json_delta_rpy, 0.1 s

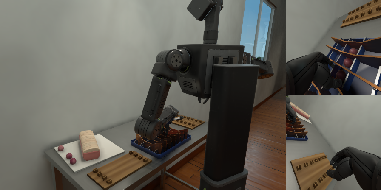R 437 -370 191, 18 19 -97, 68 68 26, 15, tips 13 26 105, 18 54 105, 4 53 105, -11 54 102, -24 55 91. L 321 51 53, -1 0 -100, -100 9 1, 23, tips 13 -14 105, 13 -64 105, 5 -36 62, -8 -33 55, -18 -33 50. Base. Camera -632 696 572, 87 -44 -23, -45 -89 2

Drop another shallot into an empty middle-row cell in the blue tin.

{"left": {"position": {"x": -0.6, "y": 8.9, "z": 14.0}, "rotation": {"roll": 0.0, "pitch": 0.0, "yaw": 0.5}, "grip": 0.37}}
